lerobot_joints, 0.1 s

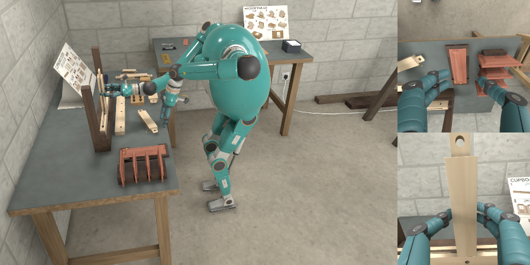R joints 63 -3 -40 68 -54 -58 166, 681 88 973, 100 0 1, 0 -100 1, 33, tips 0 -24 145, 12 25 146, -12 25 146. L joints 62 110 -50 128 91 -63 -53, 402 387 958, 28 0 -96, 9 100 3, 51, tips 0 35 145, 12 -33 146, -12 -33 146. Torso joints 453. Base. Camera 484 1562 1703, -16 -80 -57, -98 19 1
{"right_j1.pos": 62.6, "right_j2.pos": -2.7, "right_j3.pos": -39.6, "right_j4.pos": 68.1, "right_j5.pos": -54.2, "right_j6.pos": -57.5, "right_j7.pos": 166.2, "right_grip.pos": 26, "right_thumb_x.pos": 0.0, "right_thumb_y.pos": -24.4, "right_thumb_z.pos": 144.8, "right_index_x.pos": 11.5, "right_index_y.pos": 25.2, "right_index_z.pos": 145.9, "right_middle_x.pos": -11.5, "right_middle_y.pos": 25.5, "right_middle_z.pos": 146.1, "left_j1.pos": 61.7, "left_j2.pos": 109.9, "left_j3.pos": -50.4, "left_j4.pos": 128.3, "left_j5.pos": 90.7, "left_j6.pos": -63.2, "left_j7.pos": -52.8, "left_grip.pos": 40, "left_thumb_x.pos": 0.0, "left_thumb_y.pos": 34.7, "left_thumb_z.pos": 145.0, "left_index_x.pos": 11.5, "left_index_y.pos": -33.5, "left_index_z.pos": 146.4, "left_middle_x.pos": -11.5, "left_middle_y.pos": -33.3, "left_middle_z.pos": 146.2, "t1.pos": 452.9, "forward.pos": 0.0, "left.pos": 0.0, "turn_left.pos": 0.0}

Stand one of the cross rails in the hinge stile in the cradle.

{"right_j1.pos": 62.7, "right_j2.pos": -2.7, "right_j3.pos": -39.6, "right_j4.pos": 68.1, "right_j5.pos": -54.1, "right_j6.pos": -57.5, "right_j7.pos": 166.2, "right_grip.pos": 15, "right_thumb_x.pos": 0.0, "right_thumb_y.pos": -21.4, "right_thumb_z.pos": 143.8, "right_index_x.pos": 11.5, "right_index_y.pos": 22.7, "right_index_z.pos": 145.4, "right_middle_x.pos": -11.5, "right_middle_y.pos": 23.0, "right_middle_z.pos": 145.6, "left_j1.pos": 63.0, "left_j2.pos": 102.8, "left_j3.pos": -49.3, "left_j4.pos": 128.4, "left_j5.pos": 87.6, "left_j6.pos": -69.1, "left_j7.pos": -52.8, "left_grip.pos": 51, "left_thumb_x.pos": 0.0, "left_thumb_y.pos": 41.5, "left_thumb_z.pos": 145.0, "left_index_x.pos": 11.5, "left_index_y.pos": -40.3, "left_index_z.pos": 146.4, "left_middle_x.pos": -11.5, "left_middle_y.pos": -40.2, "left_middle_z.pos": 146.2, "t1.pos": 452.7, "forward.pos": 0.0, "left.pos": 0.0, "turn_left.pos": 0.0}
